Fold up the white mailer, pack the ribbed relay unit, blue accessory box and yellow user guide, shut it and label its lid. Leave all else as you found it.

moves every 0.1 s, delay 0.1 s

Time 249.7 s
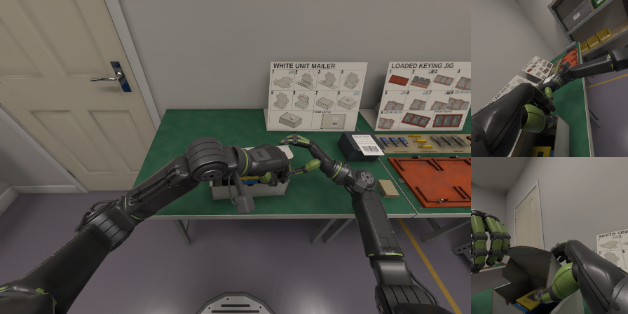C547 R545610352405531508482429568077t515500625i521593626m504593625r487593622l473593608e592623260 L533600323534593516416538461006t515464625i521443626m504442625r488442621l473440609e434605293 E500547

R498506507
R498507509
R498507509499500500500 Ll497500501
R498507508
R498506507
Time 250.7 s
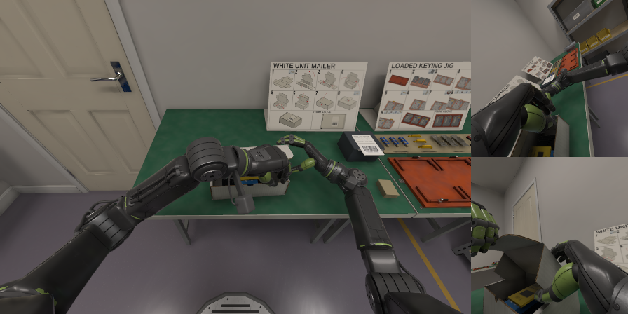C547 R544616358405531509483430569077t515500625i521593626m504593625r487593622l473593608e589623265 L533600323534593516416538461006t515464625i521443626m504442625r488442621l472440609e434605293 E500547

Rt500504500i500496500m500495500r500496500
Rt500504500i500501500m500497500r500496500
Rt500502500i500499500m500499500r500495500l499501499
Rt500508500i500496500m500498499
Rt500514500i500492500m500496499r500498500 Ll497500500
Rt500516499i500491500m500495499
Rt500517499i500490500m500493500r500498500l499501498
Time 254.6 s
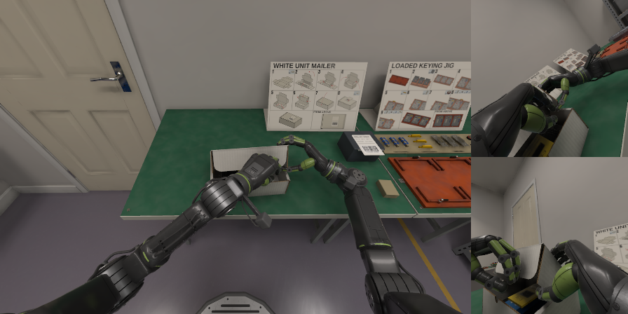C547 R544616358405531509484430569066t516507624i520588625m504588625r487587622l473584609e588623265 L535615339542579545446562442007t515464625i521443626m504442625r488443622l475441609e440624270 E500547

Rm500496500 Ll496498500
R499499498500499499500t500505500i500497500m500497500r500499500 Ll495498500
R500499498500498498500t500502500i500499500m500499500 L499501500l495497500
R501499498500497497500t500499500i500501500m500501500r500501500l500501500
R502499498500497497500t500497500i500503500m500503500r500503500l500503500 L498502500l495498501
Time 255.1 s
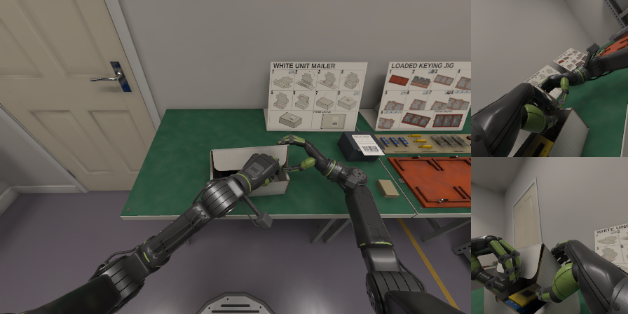C547 R544616358406533506480430569070t515505624i520590625m504589625r487588622l473585609e589622266 L535615339542579545447562442007t515464625i521443626m504442625r488442622l473440608e441624270 E500547

R503499498501496496500t500495500i500505500m500505500r500505500l500506500 Ll495499501
R503499499501493494500t500495500i501504500m501505500r500505500l500509498 L499502500500499500500l495500501
R504497501501490491500t500497500i501502500m501502500 Ll496500501
R505494502502486486500i501499500 L498502501
R506493502504484482500t500501500i500498500m500498500l499501500 L498503500
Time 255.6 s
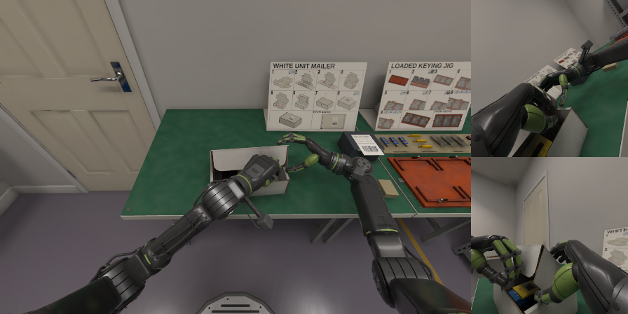C547 R547615358411546493461433562079t515500624i521594625m504593625r487593622l473594607e594615275 L535615339542579546447562442007t515464625i521443626m504442625r488442622l472440610e441625269 E500547

R505496499507486484500 L499505498
R504500496510490489500t500502500i500498500m499500500r500498500l500498501 L499508497
R502504492513494494500t500502500m500499500 L500511495l496500500
R500508490514497497500r500496500l500497501 L500513493
R499511490513499499500t500506501i500496501m500498500r500495500l500495501 L501514493
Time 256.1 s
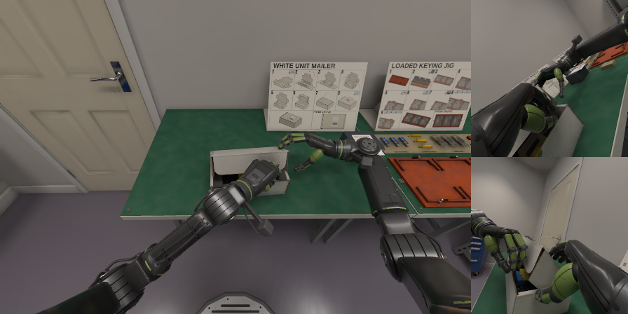C547 R550617356423563491440432541075t515502624i521593625m504592625r487591622l473592608e597610280 L535620337541579546447562442007t515464625i521443626m504442625r488442622l472441609e441627265 E500547

R499512491510500501500t500508501i500494501m500498500l500496501 L500513494l496499500
R499514492508500501500t500508501i500493501m500498500r500497500l500497501 L499508494l497498500
R498514493507499500500t500505500r500498500 L499503495
R498509496504499500500t500495499i501497500r500503500l500503499 L499500497
Ri501497500
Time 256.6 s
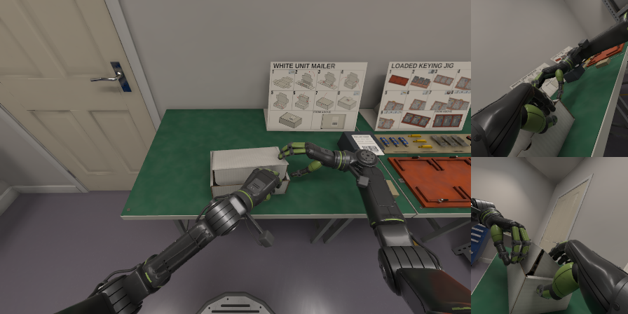C547 R550623353422562500441425530066t515510625i520591625m504590625r487587622l473588609e596614276 L536624334541579546447562442007t515464625i521443626m504442625r488442622l472443609e441628261 E500547

Rm500499500 Ll496496501
Ri501496500
R498501498501500499500t500502500i501497500r500496500l500496501 L498498499
R498506498508500499500t500507500i500496500m500498500 L494493490l496495501
R498511498514499498500t500509500i500495501 L487489482t500494500i500506500m500505500r500506500l497503501
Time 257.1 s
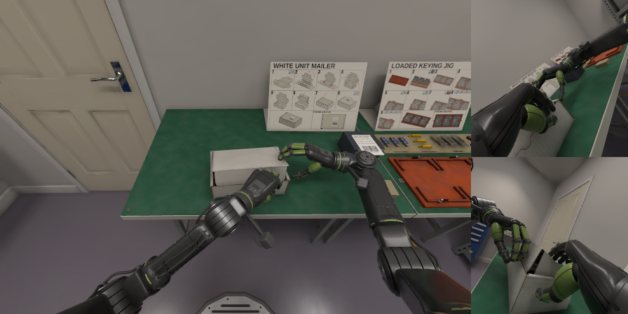C547 R550624353422562503440424526069t515507624i521591625m504590625r487586622l473588609e595614275 L535623332541579546447562441007t515464625i521443626m504442625r488442622l470440609e441629259 E500547

R498510499514499498500t500508500i500494501m500497500r500497500l500498500 L474488493497501503500l501507500
R498508499511499498500t500506500i500493501m500496500r500497500l500497500 L462489512494502505500t500494500i500506499m500505500r500506499l503507499
R498507500509499498500t500505500m500496500r500496500l500497500 L456489525493503507500t500496499i500504499m500501500l503503499
R498506500507500498500t500504500i500494500m500497500r500497500l500497500 L454490528493503508500t501491497i500506498m500502499l502501500
R499504500506500498500t500503500i500494500m500497500r500497500l499497500 L454490529493503508500t501491497
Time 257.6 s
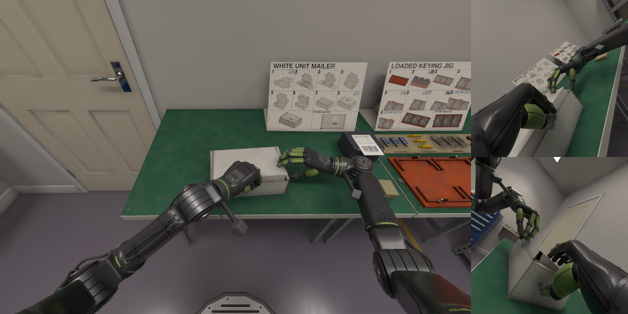C547 R549629353423563514438422510053t516517624i521586626m504585625r487582622l473584609e594616275 L516619337535586536440550438000t515458625i521448626m504448625r488450621l472447609e423619270 E500547

R499504499505500498500t500503500i500494500m500497500r500497500l499497500 L454490528493503507500t500496499i499504499m500500499
R499504499504500498500t499494500i500496500r500501500l500502500 L454489527492502507500m501500500
R499503499504500498500i500496499l500503500 L454489527492502507500m500500501
R499503499504499499500 L454489528493503507500i500504498m500501500
R500503499503499499500i500496500 L457490526493503507500
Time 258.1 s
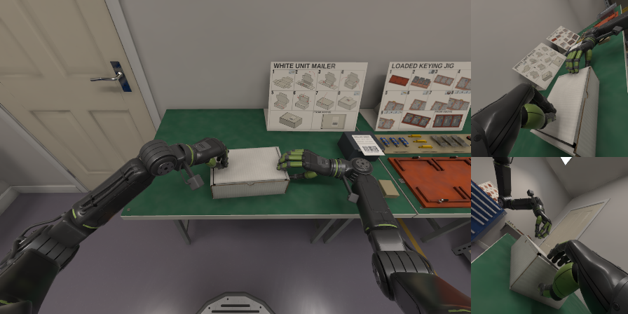C547 R549631353425563519436423503055t515513624i521583625m504582625r487582622l472584609e593616274 L491614352524595522431533436000t514458625i521448626m504448625r488449621l473447609e407601280 E500547

R500501499502500499500i500496500 L474493515i500503499
R500500499 L492497504t501495498i500504499
Ri500496500
hold
Ri500496500
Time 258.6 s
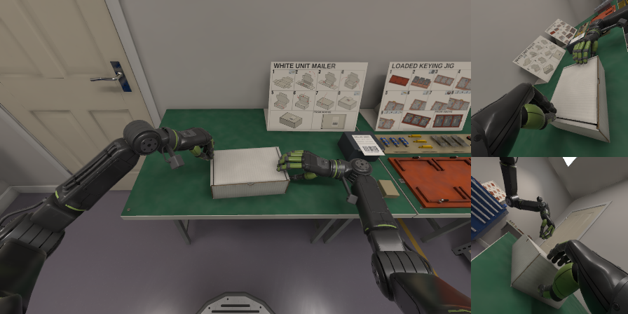C547 R549632353425564520435424501055t515512624i521583625m504582625r487582622l472584609e593616274 L484613356521596518429528436000t515457624i522448626m504448625r488449621l473447609e404597282 E500547

Li499503499
Ri500495500
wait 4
L501500499
Ri499495500
hold
Lt501496499
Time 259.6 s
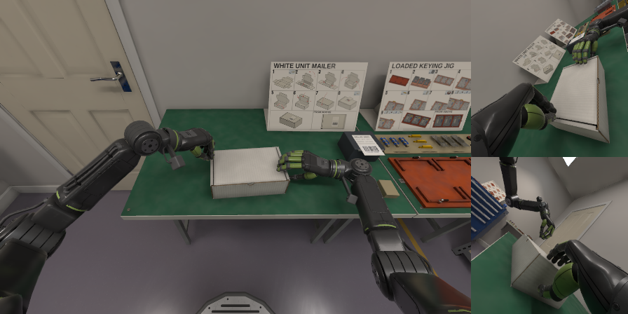C547 R549632353425564520435424501055t515512624i521582625m504582625r487582622l472584609e593616274 L484613356521596518429528436000t514457624i521448626m504448625r488449621l473447609e404597282 E500547

Li500503499
R507489499497501502500t500503500i500498500r500495500l500494500e507496500
R518472499490503506500t501508500i500496500m500498500e513493500
R524463500488505502500t501509500i500497500m500497500r500498500l500498500e519490498
R523469502490507489500t501509499i500496499m500496499l500501500e526486496
R520475503491509478500t500497500i501500500m500498500
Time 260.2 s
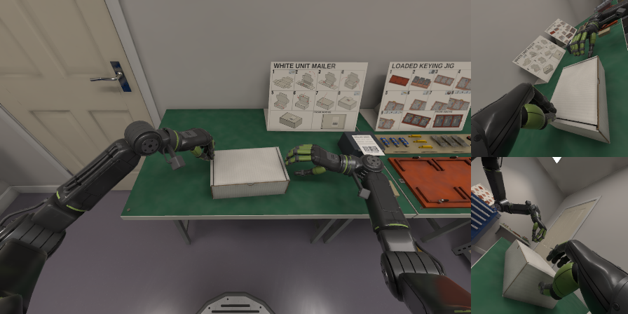C547 R557621354426565516437424515044t516520624i521577625m504580625r487578622l473580609e601612272 L484613356521596518429528436000t514457624i521448626m504448625r488449621l473447609e404597282 E500547

R519477504492509475500t499495500i500501500
R519478505492509475500
R519479505492509475500 L499499500
R524483505494512480500t500503500i500499500r500498500l500498500
R532490506496518487500t501509500i500496500m500498500
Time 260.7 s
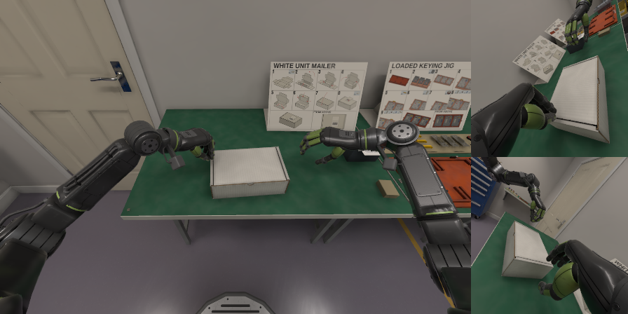C547 R569611357466593513414464537046t515516624i521577625m504578625r487579622l473580609e615598274 L484613356521596518429528436000t515457624i521448626m504448625r488449621l473447609e404597282 E500547

R540497506498523494500t500503500i500498500m500499500
R545501506500526499500t500508499i500495500m500496500
R546503507502527501500t499496500i500501500m500499500
R546504507502527501500
R546504508502528501500
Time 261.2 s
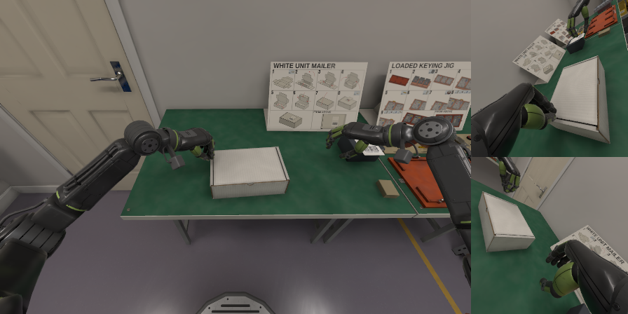C547 R593611362481595523438470572038t515522624i521574625m504575625r487577622l473579609e623596263 L484613356521596518429528436000t515457624i521448626m504448625r488449621l473447609e404597282 E500547

R546503508502528501500
R546503508501528500500
R546503508501528500500
R545503508502528501500 Lt500496498
R546503508502528501500
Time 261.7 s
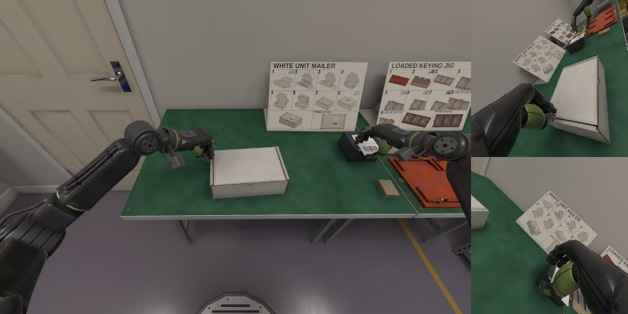C547 R619614367494595532482468593042t514518624i521576625m504576625r487577622l473579609e626595257 L484613356521596518429528436000t514457624i521448626m504448625r488449621l473447609e404597282 E500547

R535502507501522500500
R516500503
hold
hold
hold
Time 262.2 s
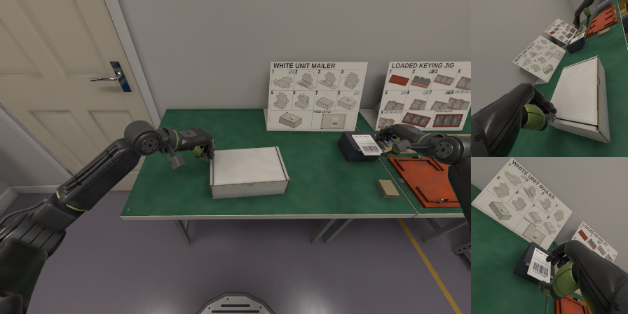C547 R632615370502594534506466594042t514518624i521576625m504576625r487577622l473579609e625596258 L484613356521596518429528436000t514458624i521448626m504449625r488449621l473447609e404597282 E500547

Lt501496499
hold
R498499500
hold
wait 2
B496501500
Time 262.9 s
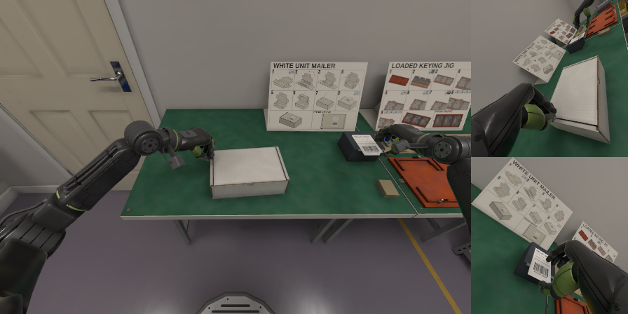C547 R631615370502594534506466594042t514518624i521576625m504576625r487577622l473579609e625596258 L484613356521596518429528436000t514458624i521448626m504449625r488449621l473447609e404597282 E500547

B484502500
L499498497500500500500 B471504500
B465505499
B471504499
B486502500
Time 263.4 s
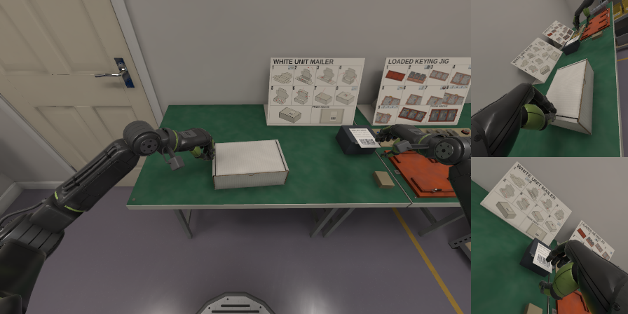C547 R631614370502594534506466594042t514518624i521576625m504576625r487577622l473579609e625596259 L484612356521596519429528436000t514458624i521448626m504449625r488449621l473447609e404597284 E500547

hold
hold
hold
hold
hold
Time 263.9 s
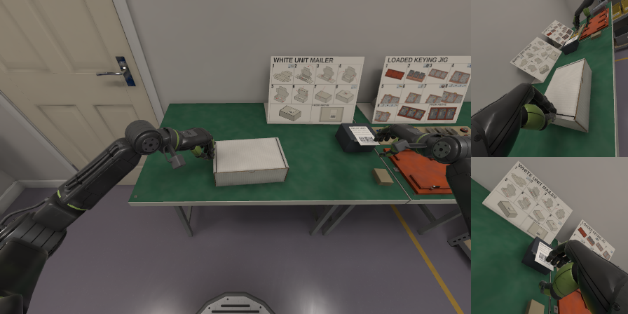C548 R631616369502594533506467594042t514518624i521576625m504576625r487577622l473579609e624596256 L484613355521596518429527435000t514458624i521448626m504449625r488449621l473447609e404597281 E500547

hold
hold
hold
hold
R501505501510499500500r500497500l500497500 L499499499
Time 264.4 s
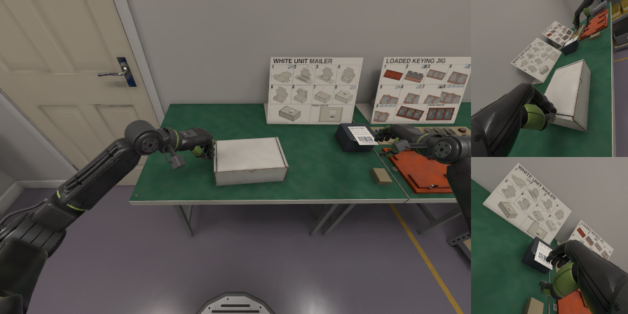C547 R631615370502594534506466594042t514518624i521576625m504576625r487577622l473579609e625596258 L484613356521596518429527435000t514458624i521448626m504449625r488449621l473447609e404597282 E500547

R503510502520498499500t501505500i500498500m500499500
R504513503523497499500t501503500i500497500m500497500
R504513504523497500500t501506500i500497500m500498500
R504511504519498500500t500499500i501500500m499500500e494510493
R504509503514500499500t500505499i500497499m500499499e487515500
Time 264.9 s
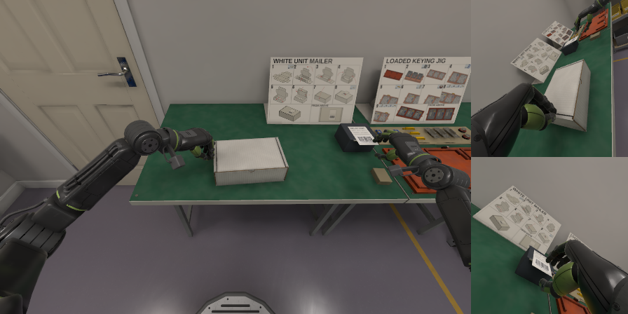C547 R633621374500575566501434575035t515523624i521573625m504574625r487574622l473576609e621604250 L484613356521596518429528436000t514458624i521448626m504449625r488449621l473447609e404597283 E500547

R504507503512500499500t500498500i500499500m500499500e476524506
R503507502513499499500e461533515
R504508503516498499500i500501501e447536527
R504510504518498499500e445526538
R500509504514499499500e463512531
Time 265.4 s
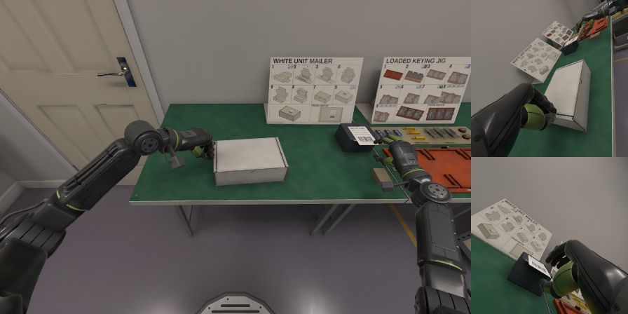C547 R636626376498555584500416555036t515521624i521572626m504573625r487574622l473576609e600619261 L484613356521596518429528436000t514458624i521448626m504449625r488449621l473447609e404597282 E500547

hold
hold
R501498498500500499500
R500498498
Rt500502500i500496500m500498500r500497500l500498500
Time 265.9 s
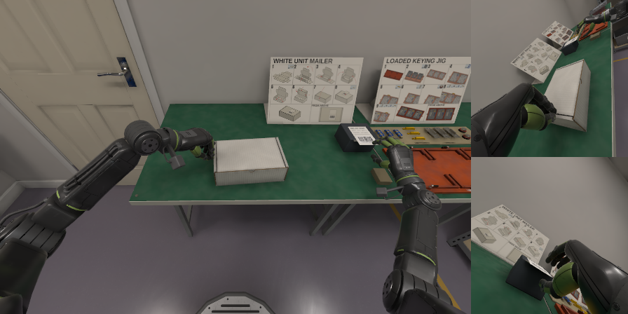C547 R636627377498550587499413550036t515521624i521572626m504573625r487574622l473576609e596620264 L484613356521596518429528436000t514458624i521448626m504449625r488449621l473447609e404597282 E500547

R499500505501500500500t500504500i500494500m500495500r500494500l500495500
R500502512t500504500r500494500l500495500 Li500503499
R501502516502500500500t500504500m500496500l500496500
R501502517502500500500t500501500i500497499m500499500r500496500l500495500
R500501516i500497500m500499500r500498500l500499500
